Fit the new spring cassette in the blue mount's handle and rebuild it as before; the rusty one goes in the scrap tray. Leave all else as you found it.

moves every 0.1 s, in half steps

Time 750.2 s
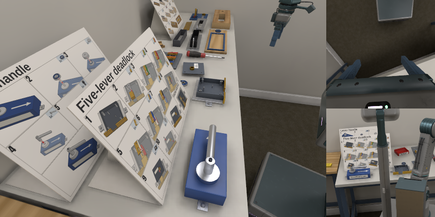C540 R633588473500600500441500419110e661479407

hold
B504500504
B515500516
B530501532
R494502502 B543502546
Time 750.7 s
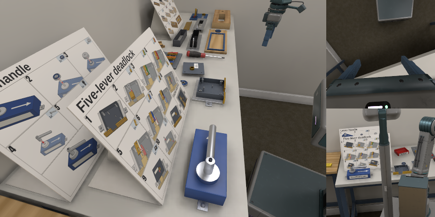C540 R620588474500600500447499415110e654479409

B552503555
R498500499 B558503561
B560503562
B557503559
B551503553
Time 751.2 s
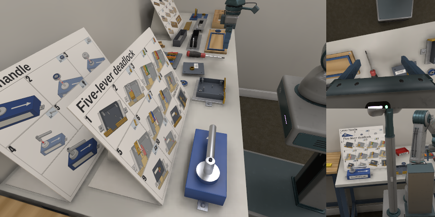C540 R571588471500600499467500406110e620479414

B541502542
B527501527
B512501511
R506498502
hold
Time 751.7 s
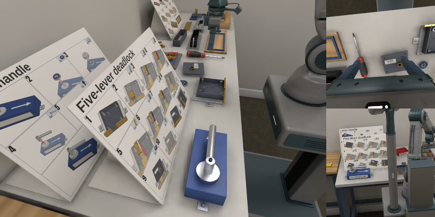C540 R556588467500600500474500404110e606479414

hold
hold
hold
R493498470500510500460 B500500500
R487494437500522500460
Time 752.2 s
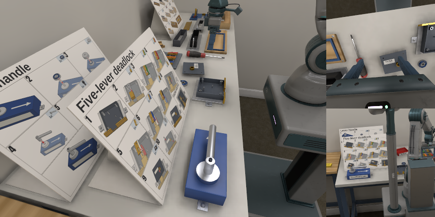C540 R555588463500600499468499405077e606478414

R482490413500530500460
R480490403500534500460
R478492397500536500500
R478492395500536500500
R478492395500536500500
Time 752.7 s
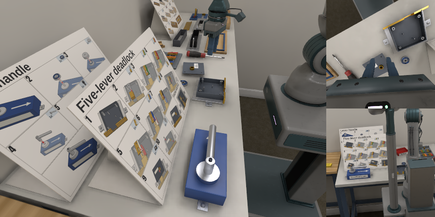C540 R550585436500600500440500420030e613475403

R478490397498536500500
R478490397498536502500
R478490397500536502500
R478490397500536500500
R478492397498536500500
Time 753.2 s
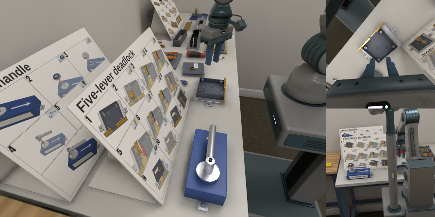C540 R544582408500600501417500445030e617474397

R478492397498536500500
R478490397498538500500
R476490395498538500500
R476492395500536502500
R476492397500536502500
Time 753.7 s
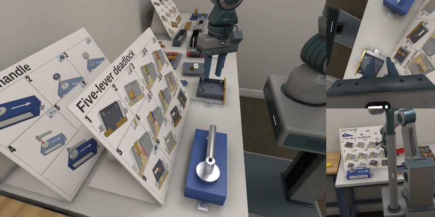C540 R538580379500600501403500476030e613475392

R478490397498536500500
R478490397498536500500
R478492397500536500500
R478492397500536500500
R476490395498536502500
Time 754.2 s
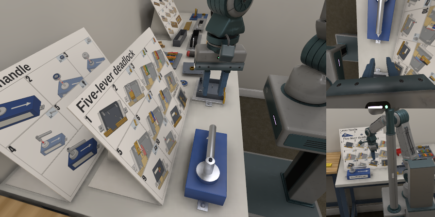C540 R532577351500600501401500510030e604478384

R478490397498536502500
R478492397498536500500
R476492397500538500500
R476492397500538500500
R478496397498536502500
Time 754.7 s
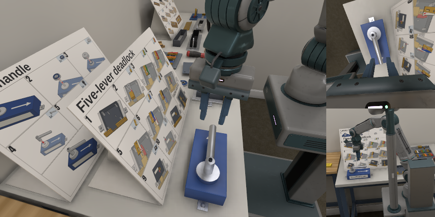C540 R526575323500600501410500544030e595484371

R480504403498534502500
R485520429500528500500
R492532462500520500500
R497524486
R500506498498502502500
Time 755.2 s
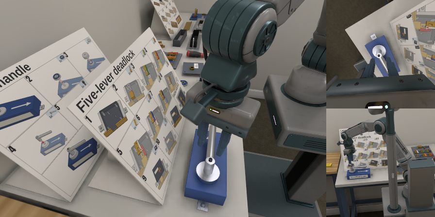C540 R524580309500600501420500559030e589491361

hold
hold
R500500500
hold
R502508500500500500488
R504520498
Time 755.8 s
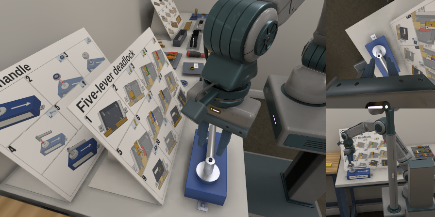C540 R524581309500600500420500560019e589491361

R506530496
R506534494
R504530496
R502526498
R502516500
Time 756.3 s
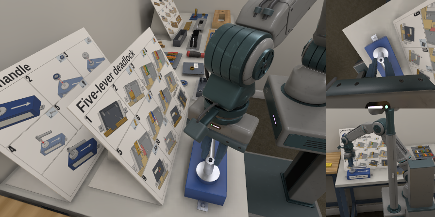C540 R525589308500600500420500560018e587493359

hold
R500500500
hold
hold
R500500502500500500482
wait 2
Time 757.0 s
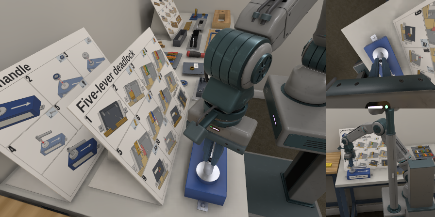C540 R525590309500600500420500560007e587493359

hold
R502500498500476498500
R502500498500434498500
R502500498500404500500
R502500498500394500500
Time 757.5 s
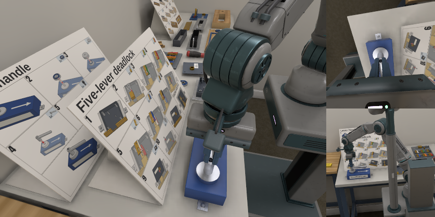C540 R525590309500600500402500522007e585493361

R502500498500394498500
R502500498500394498500
R502500498500394498500
R502500498500392498500
R502500498500392498500
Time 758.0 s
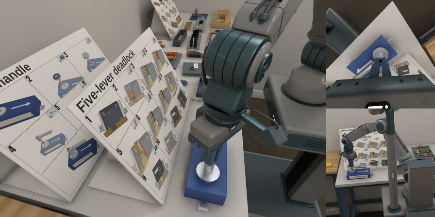C540 R525590309500600501428500430007e581494366

R502500498500394500500
R502500498500394500500
R502500498500394498500e475510527
R502500498500394498500
R502500496500394498500
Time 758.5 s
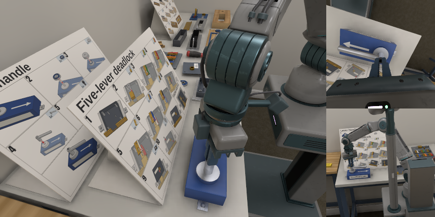C540 R525590309500600501520501402007e576496372

R502500496500394498500
R502500496500394498500
R502500496498394500500
R502498496498394500500
R502498496500392500500e473520527
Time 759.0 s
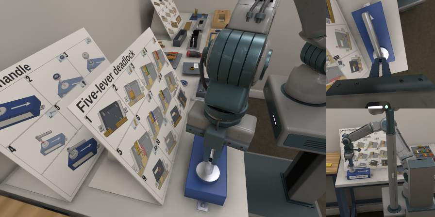C540 R525590309500600500593500463007e570499378

R502498496500392498500
R502498496498394498500
R502498496498394500500
R502498496500394500500
R502498494500394500500
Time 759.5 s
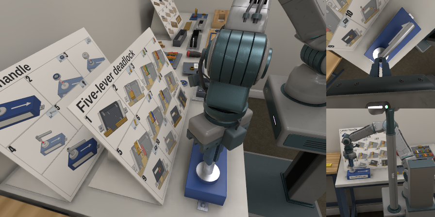C540 R525590309500600501581500558007e564504384

R502498494498394500500
R502498494498394500500e473528523
R502498494500394498500
R502498494500394498500
R502498494498394500500
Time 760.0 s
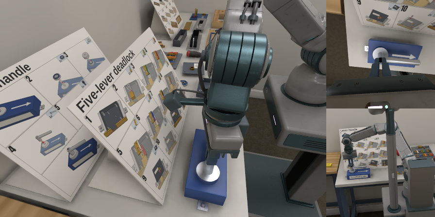C540 R525590309500600502496498600007e557511388

R502498494498394500500
R502498494498418500500e479528515
R502498494498460500500
hold
R502498494498498498500
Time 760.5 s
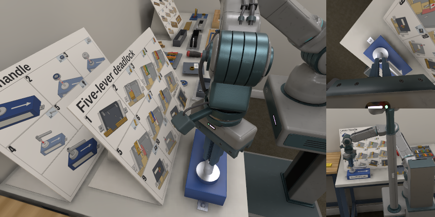C540 R525590309500600501442499582007e553516391

hold
R502498494498500500500
R500500500500500500500
hold
hold
hold
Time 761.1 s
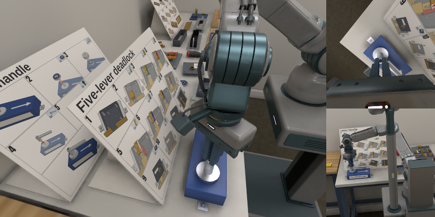C540 R525590309500600501441499581007e553517391

R500500500500500500500
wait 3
R500500500500500500510
R500500500500500500509
hold
hold
R500500500498512500500
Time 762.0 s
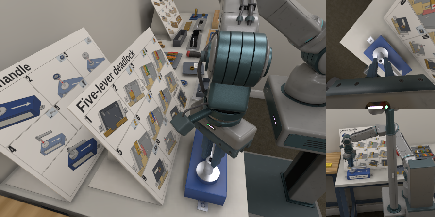C540 R525590309500600501441499581016e553517391

R502498498498552500500
R504498496498592500500
R502498494498608502500
R500500498500610500500e521474485
R500498502500610500500
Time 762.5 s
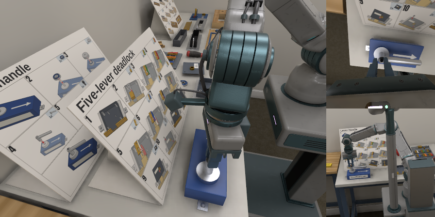C540 R525590308500600500515500599016e558510388

R500500502500610500500
R502500500500610500500
R500500500498610500500
R498498502498610500500e523478483
R500498502500610500500
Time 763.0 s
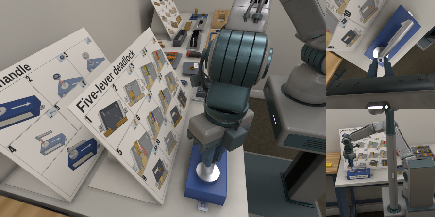C540 R525589309500600500593500537016e565503383

R500500500500610500500
R500500500500610500500
R502500502500610500500
R500500500498610500500e519486483
R500498500498610500500
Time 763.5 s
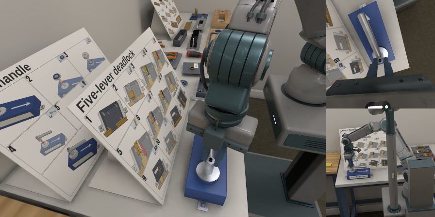C540 R525589308500600500579500439016e571498377

R500500502500610500500
R500500500500608500500
R500498500500608500500
R500500502500610500500
R500500500500610500500
